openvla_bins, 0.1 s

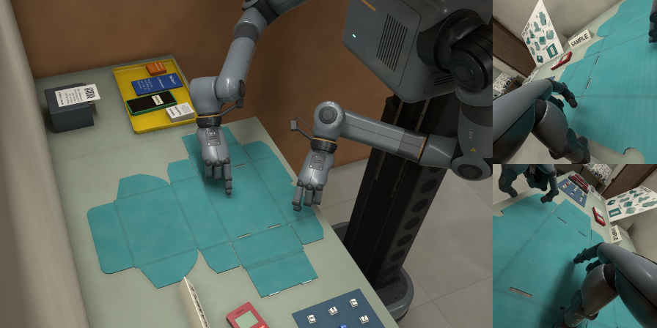R -71 28 1326, -5 71 70, 23 69 -69, 71, tips 17 -13 122, 29 105 124, 6 43 75, -13 40 67. L 150 95 1274, -1 81 59, 34 -55 76, 33, tips 17 -12 116, 27 -79 115, 6 -44 74, -13 -40 66. Base. Camera 979, 5 -71 -70

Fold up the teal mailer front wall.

128 128 128 128 128 128 189 128 128 128 128 128 128 128 128 128 128 128 128 128 128 128 128 128 128 68 128 124 128 127 131 128 128 128 126 128 128 126 128 128 128
